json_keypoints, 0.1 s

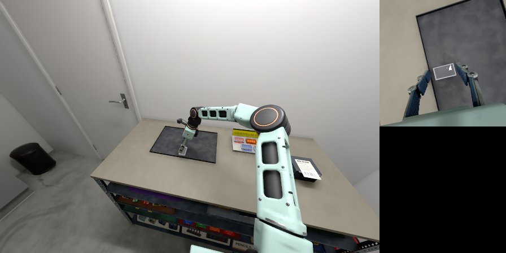R 584 309 59, 1 34 -94, 100 -2 0, 78. Base. Camera 6 151 665, 79 15 -60, 19 -98 0
{"arm": {"points": [582.6, 268.3, 172.3, 535.1, 310.0, 59.3, 632.6, 307.6, 59.5]}, "base": [0.0, 0.0, 0.000]}

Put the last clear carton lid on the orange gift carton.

{"arm": {"points": [583.5, 268.4, 165.3, 536.1, 310.3, 52.3, 633.6, 307.7, 52.5]}, "base": [0.0, 0.1, 0.000]}
